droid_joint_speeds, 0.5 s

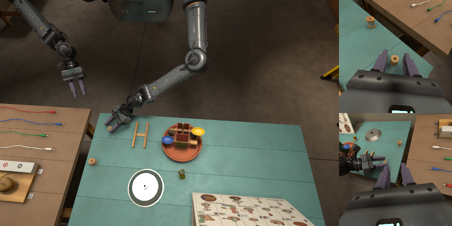R joints 65 89 -96 137 -7 -32 -96, 454 -275 200, 77 28 -58, 35 -94 0, 32. L joints 65 12 -111 77 3 -20 -100, 556 -152 41, 52 -68 -52, -79 -61 0, 44. Torso joints 439. Base. Camera 966 225 995, -47 -6 -88, -7 100 -3

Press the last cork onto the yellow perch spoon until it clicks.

[0.00, 0.00, 0.00, 0.00, 0.00, 0.00, 0.00, 0.66, -0.01, 0.00, -0.01, -0.02, 0.03, 0.01, -0.01, 0.87, 0.000, 0.000, 0.000, 0.000]
